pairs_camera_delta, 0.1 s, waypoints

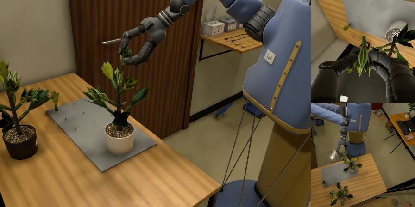R -110 -179 1099, -75 64 18, 55 75 -38, 25, tips 0 -23 176, 15 23 178, -15 25 178. Base. Camera 772, 4 -85 -53

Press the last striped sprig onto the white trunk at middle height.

position x=+53 y=+52 z=-59 rotation rx=+1.7 ry=-11.6 rz=+4.0 grip=-16 thumb thumb_x=+0 thumb_y=+20 thumb_z=-9 index index_x=+0 index_y=-19 index_z=-7 middle middle_x=+0 middle_y=-20 middle_z=-7 | base forward=+0 left=+0 turn_left=-0.1
